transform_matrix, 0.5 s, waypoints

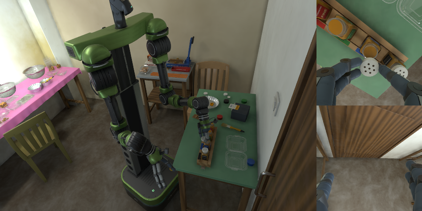R 524 -300 241, 69 -13 -72, 27 -87 41, 126, tips 0 -75 146, 12 74 147, -12 74 147. L 492 96 138, -1 1 -100, 79 -62 -1, 30, tips 0 26 145, 12 -22 147, -12 -22 147. Base. Camera 919 -687 1091, -57 56 -61, 76 64 -11
right matrix: 0.676 0.271 0.686 0.524 0.477 -0.870 -0.126 -0.300 0.563 0.412 -0.717 0.241; gripper: 0.126; thumb: 0.000 -0.075 0.146; index: 0.012 0.074 0.147; middle: -0.012 0.074 0.147
left matrix: 0.619 0.785 -0.006 0.492 0.785 -0.619 0.007 0.096 0.002 -0.009 -1.000 0.138; gripper: 0.030; thumb: 0.000 0.026 0.145; index: 0.012 -0.022 0.147; middle: -0.012 -0.022 0.147
base: 0.000 0.000 0.000

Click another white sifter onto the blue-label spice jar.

right matrix: 0.676 0.271 0.686 0.525 0.477 -0.870 -0.126 -0.300 0.562 0.412 -0.717 0.241
left matrix: 0.619 0.785 -0.001 0.503 0.785 -0.619 -0.013 0.111 -0.011 0.008 -1.000 0.129; gripper: 0.028; thumb: 0.000 0.024 0.145; index: 0.012 -0.020 0.146; middle: -0.012 -0.021 0.146
